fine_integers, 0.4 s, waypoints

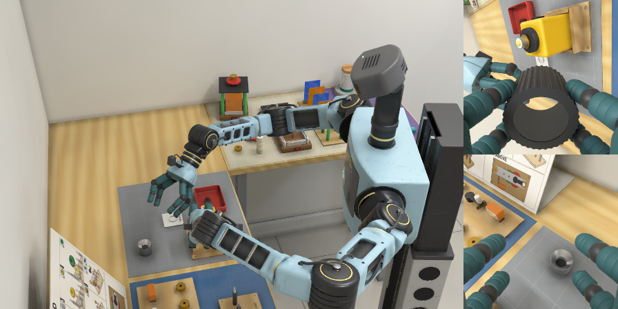R 618 -16 160, 47 66 -58, 81 -59 -1, 57, tips 19 -37 131, 19 36 131, -19 37 131, -19 -37 131. L 510 123 222, 20 -74 -64, 2 66 -75, 39, tips 19 27 130, 19 -27 130, -19 -26 130, -19 26 131. Base. Camera 379 1243 1302, 3 -79 -61, -100 -3 -1
61837,-1564,15997,-22071,-11174,-11249,5680,1857,-3662,13133,1857,3638,13112,-1857,3662,13085,-1857,-3655,13086,50977,12255,22201,-1055,26817,-12197,3862,1883,2739,13046,1857,-2742,13030,-1857,-2561,13014,-1857,2589,13083,0,0,0

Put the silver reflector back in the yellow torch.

67720,181,7794,-22369,-10913,-11450,5715,1858,-3679,13135,1857,3671,13114,-1857,3631,13086,-1857,-3629,13088,50946,12264,22233,-1047,26814,-12212,2385,1760,1541,12747,2057,-850,12433,-1657,-967,12517,-1657,885,12581,-8,-3,0
